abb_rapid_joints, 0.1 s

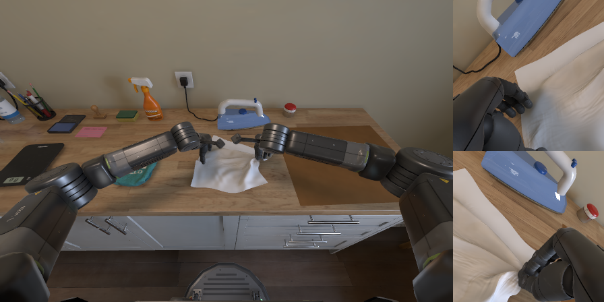R joints 71 37 -85 106 37 -80 79, 503 -125 970, 0 -1 -100, 99 -10 0, 0, tips 14 42 124, 19 50 125, 4 52 126, -12 47 122, -28 49 110. L joints 61 31 -73 95 36 -69 53, 536 85 941, 0 0 -100, -98 21 0, 58, tips 15 -10 124, 21 -83 125, 4 -83 126, -12 -84 122, -28 -86 109. Torso joints 389. Base. Head 0 48. Camera 72 0 1480, 67 0 -74, 0 -100 0
T_ROB_R: MoveAbsJ [70.8,36.8,-84.8,106.2,37.1,-79.7,78.7], vmax, fine, tool0;
T_ROB_R: g_MoveTo 0.0;
T_ROB_R: Set_thumb [13.9,41.9,124.4];
T_ROB_R: Set_index [19.2,49.5,125.2];
T_ROB_R: Set_middle [4.1,51.9,125.6];
T_ROB_R: Set_ring [-12.4,46.8,121.7];
T_ROB_R: Set_little [-27.8,49.1,109.5];
T_ROB_L: MoveAbsJ [60.5,30.6,-73.2,94.6,36.2,-68.5,52.7], vmax, fine, tool0;
T_ROB_L: g_MoveTo 58.0;
T_ROB_L: Set_thumb [15.1,-9.9,124.4];
T_ROB_L: Set_index [20.7,-82.8,125.4];
T_ROB_L: Set_middle [3.9,-82.9,125.7];
T_ROB_L: Set_ring [-12.3,-84.0,122.1];
T_ROB_L: Set_little [-27.6,-85.6,108.9];
Set_torso [389.4];
Set_base [0.0,0.0,0.0];
Set_head [-0.1,47.9];

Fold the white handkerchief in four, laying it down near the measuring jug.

T_ROB_R: Set_thumb [17.7,64.5,114.8];
T_ROB_R: Set_index [20.0,37.8,120.0];
T_ROB_R: Set_middle [4.6,44.8,122.2];
T_ROB_R: Set_little [-27.7,49.1,109.5];
T_ROB_L: MoveAbsJ [59.9,30.4,-73.3,94.1,35.7,-67.8,52.7], vmax, fine, tool0;
T_ROB_L: g_MoveTo 57.8;
T_ROB_L: Set_thumb [15.2,-9.9,124.4];
T_ROB_L: Set_index [20.6,-82.9,125.4];
T_ROB_L: Set_middle [4.0,-82.4,125.4];
T_ROB_L: Set_ring [-12.3,-84.2,122.1];
T_ROB_L: Set_little [-27.5,-85.7,108.9];
Set_head [-0.3,47.8];
